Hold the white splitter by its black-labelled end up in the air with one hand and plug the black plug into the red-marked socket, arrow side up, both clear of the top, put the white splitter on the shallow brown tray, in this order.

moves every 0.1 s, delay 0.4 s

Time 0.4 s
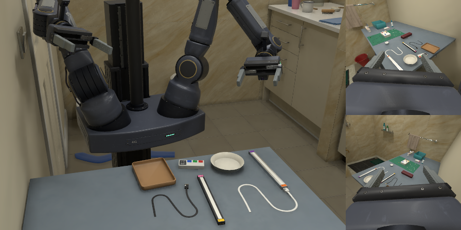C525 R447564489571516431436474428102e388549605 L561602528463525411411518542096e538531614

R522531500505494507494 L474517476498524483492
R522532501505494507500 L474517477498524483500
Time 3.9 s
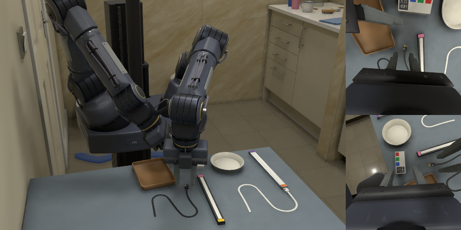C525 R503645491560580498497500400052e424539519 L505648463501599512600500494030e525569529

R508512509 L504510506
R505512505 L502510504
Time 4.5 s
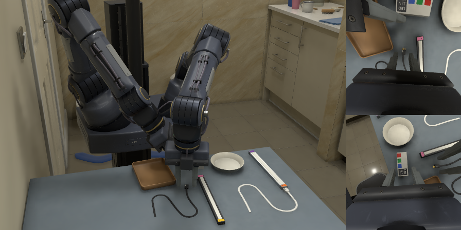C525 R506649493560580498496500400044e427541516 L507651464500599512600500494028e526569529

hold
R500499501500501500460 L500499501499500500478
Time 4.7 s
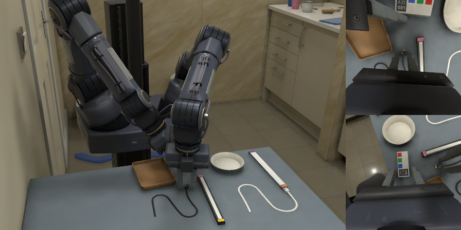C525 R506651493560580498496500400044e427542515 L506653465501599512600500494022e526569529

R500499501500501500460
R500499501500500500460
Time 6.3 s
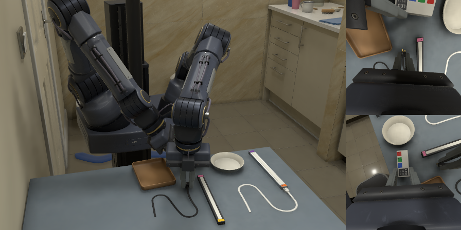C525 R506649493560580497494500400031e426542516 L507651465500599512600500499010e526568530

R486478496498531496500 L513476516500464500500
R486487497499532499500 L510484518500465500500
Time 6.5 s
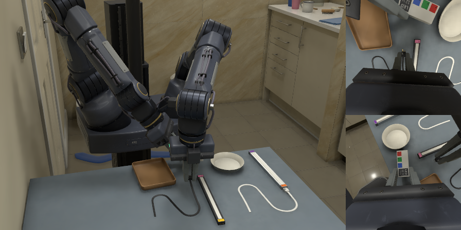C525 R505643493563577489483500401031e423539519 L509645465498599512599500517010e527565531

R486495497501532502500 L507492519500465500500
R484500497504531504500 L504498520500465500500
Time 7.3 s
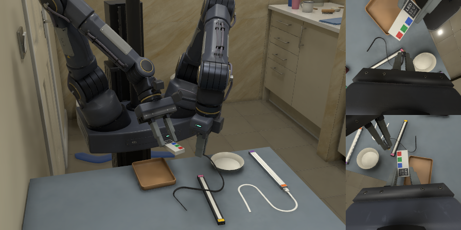C525 R494633489533577445414500448031e417535529 L516634478488599504537501593010e531548548

R500499500 L487499504500468500500
L487499501500477500500
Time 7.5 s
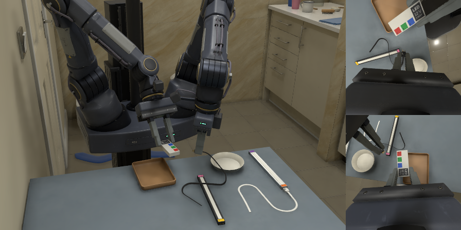C525 R492633490525580445409500458031e419534529 L514634482488599501506500600010e530544553

L489500499500487500500
L492500498
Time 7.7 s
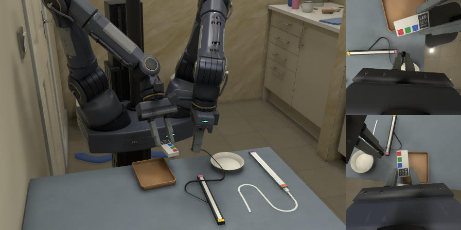C525 R492634490525580445409500459031e419535529 L512634484488599498481500598010e528542555

L493499498
L495499499
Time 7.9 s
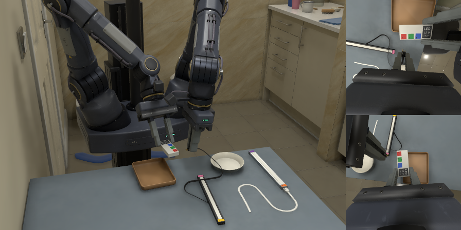C525 R492633489525580445409500459031e419535528 L510634484488599496466500594010e526541556

L497499499
L498499500
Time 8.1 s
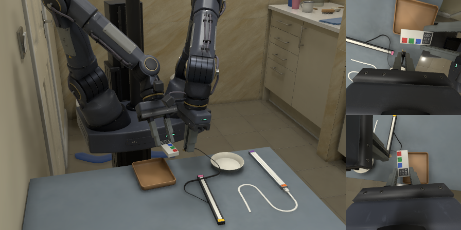C525 R492633489525580445409500459031e419535528 L508634483489599495459500591010e524541556

L499500500
hold
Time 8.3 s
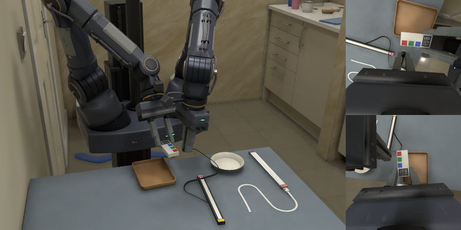C525 R492634489525580445409500458031e419535528 L506634483489599495459500591010e523541556

hold
L500499501
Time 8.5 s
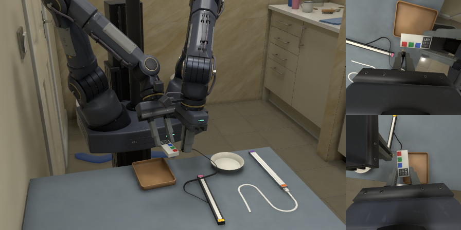C525 R492633489525580445409500458031e419535529 L506634483489599495459500591010e523541555

hold
hold
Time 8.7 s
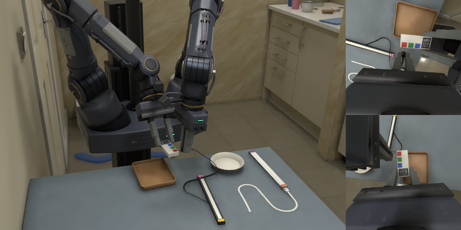C525 R492633489525580445409500458031e419535529 L506634482488599495459500591010e522541555

L498499500499499500500
L497499499498499500500
L496500499
L497500500499500500500
L497499500
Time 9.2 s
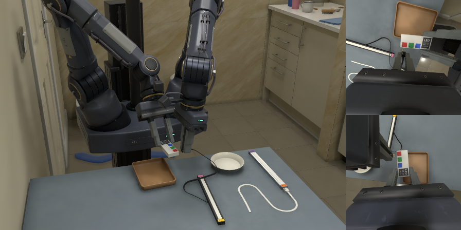C525 R492633489525580445409500458031e419535528 L506634482488599495459500591010e522541555

R501499502500499500500
R502499502500498500500 L497499500
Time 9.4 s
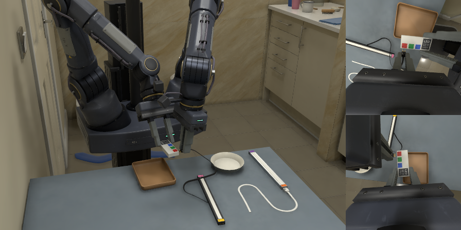C525 R492633489525580445409500458031e419535529 L505634482488599494458501591010e522541555

R503499502500497500500 L497499500499500501500
hold
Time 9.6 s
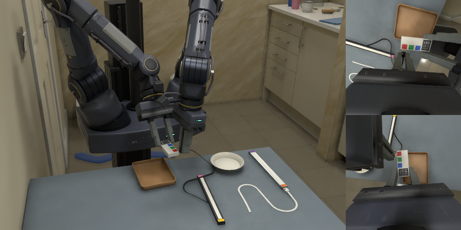C525 R492634489525580445409500459031e419535528 L505634482489599493458501591010e522541555

R503499503500498499500
hold
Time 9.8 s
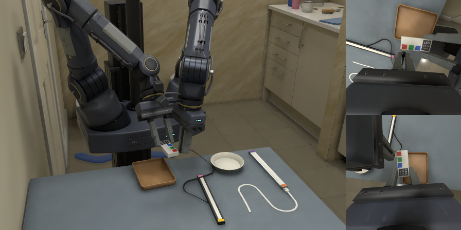C525 R492633489525580445409500459031e419534529 L504634482489599493458501591010e522541555

hold
R504499503500497499500 L496499499
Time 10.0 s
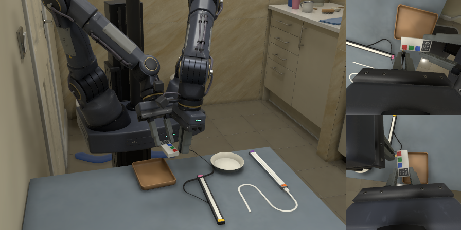C525 R492633489525580445409500458031e419535528 L504634482489599493458502591010e522541555

R505499503500496499500 L493499498499500502500
R506499504501494498500 L491499497
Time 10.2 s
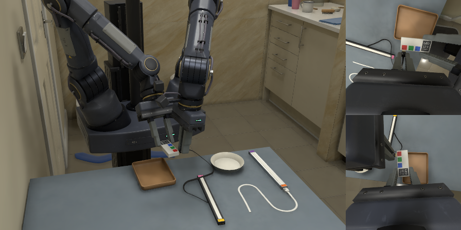C525 R492633489525580445409500458031e419535529 L504634482489599493458502591010e522541555

R508499505501493498500 L490499497
L490498497498501502500
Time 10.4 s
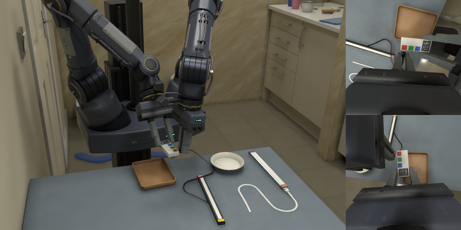C525 R492633489525580445409500458031e419535529 L504634482489599493458502591010e522541555

hold
R505498504500497499500 L495498499499501502500
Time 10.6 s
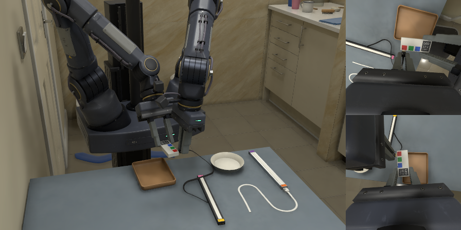C525 R492634489525580445409499458031e419535528 L504634481488599493458501591010e522541555

R503498503500499499500 L497498501499501501500
R501499502500501499500 L499498502500500500500
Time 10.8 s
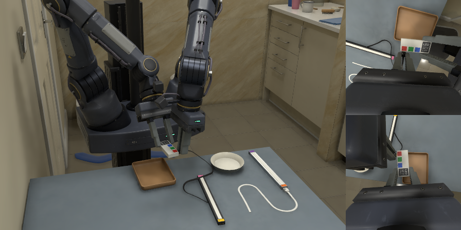C525 R492634489526580446410500456031e419535528 L503635481489599493458501591010e521541555

R499499501500502500500 L501499502
R499500500500502500500 L501499502500500500500
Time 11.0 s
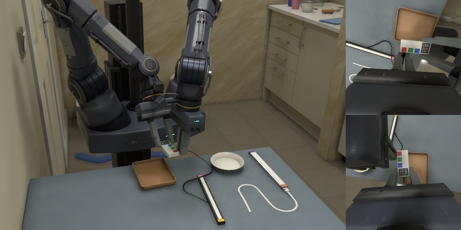C525 R492634489526580446410499456031e419535528 L503634481488599493458502591010e521541555

R499500500
hold
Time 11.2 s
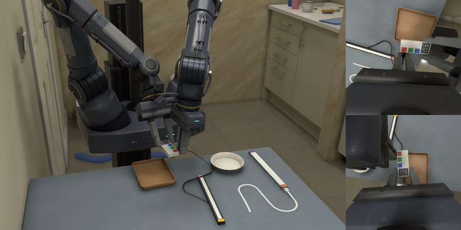C525 R492633489525580445410499457031e419535528 L503634481489599493459502591010e521541555

hold
L501499501500500499516
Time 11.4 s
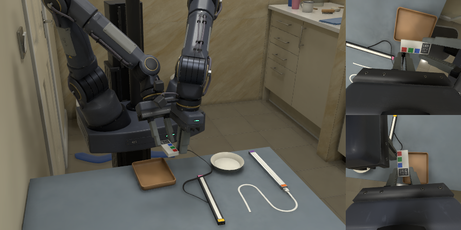C525 R492633489525580445409500458031e419534529 L503634481488599493458501591010e521541555

hold
hold
hold
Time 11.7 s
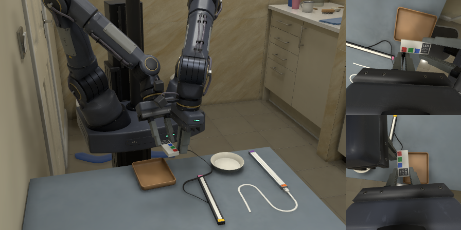C525 R492633490525580445409500458031e419534529 L503634481488599493459502591010e521541555

hold
hold
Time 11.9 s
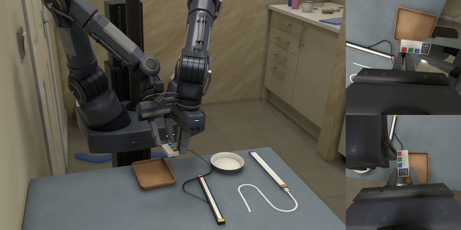C525 R492633489525580445409500458031e419534529 L503634481489599493459502591010e521541555

R498500501
R490504497500501500500 L502493502
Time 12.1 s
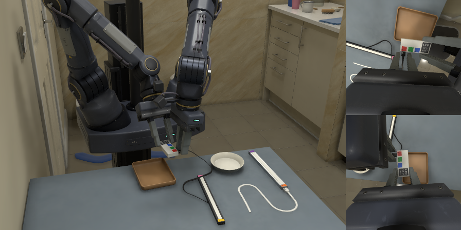C525 R492634489524580445409500459031e419534529 L503634481489599493459502591025e521541555

R480510492501501500500 L504485503
R471518489501502500500 L509476505
R469524488501502499500 L514471508
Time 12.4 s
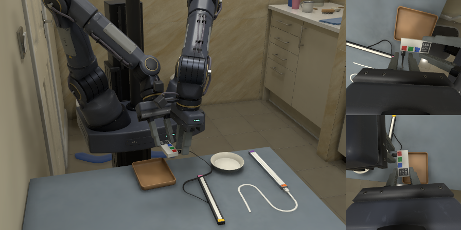C525 R492634489524580445409500459031e419535528 L503634481489599493459502591026e521541555

R479530492 L522471511
R491532498500501500500 L527475513
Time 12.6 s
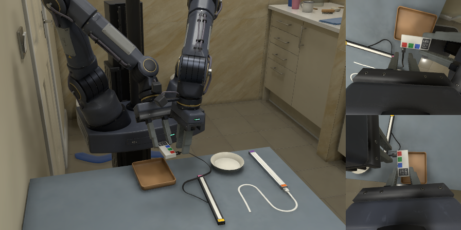C525 R489635488524580445408500460031e419535529 L504632481489599493459502591026e521541555

R499524501 L525481512
R501512501 L518486509
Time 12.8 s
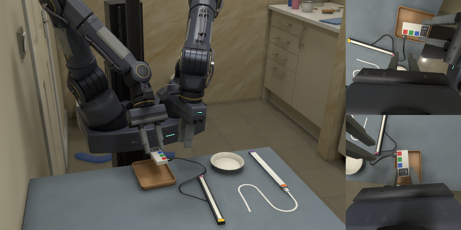C525 R483639485523580445408500461031e417535528 L506627482489599493459502591026e522540558

R500504501 L509492505
R499501501
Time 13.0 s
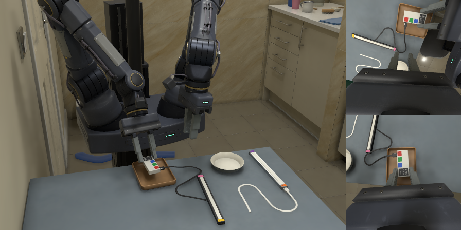C525 R479646484524581446408501462031e417536526 L511621485489599493459502591026e524538561

hold
hold
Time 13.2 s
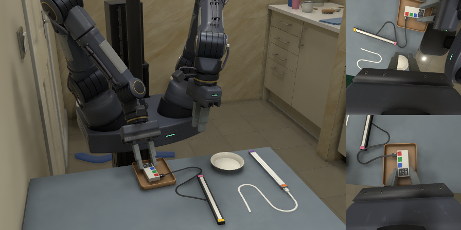C525 R479651484523581445407501462031e421539520 L516617487489599493459502591026e528536566

hold
hold
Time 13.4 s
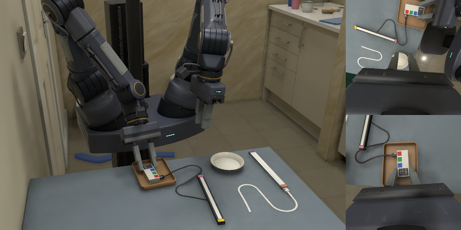C525 R479651484523580445407501462031e421539519 L517617487489599493459502591026e528536567

hold
L499500501
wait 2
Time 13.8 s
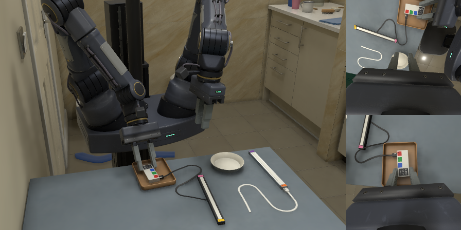C525 R479651484523580445407501462031e421539519 L517617487489599493459502591026e528536566

hold
R500499501500500500510
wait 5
R500494501
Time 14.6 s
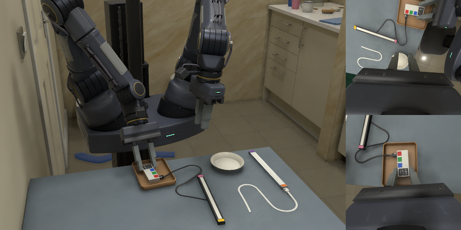C525 R479651484523581445407501462031e421539520 L517617487489599493459502591026e528536566

R500484501
R499472502
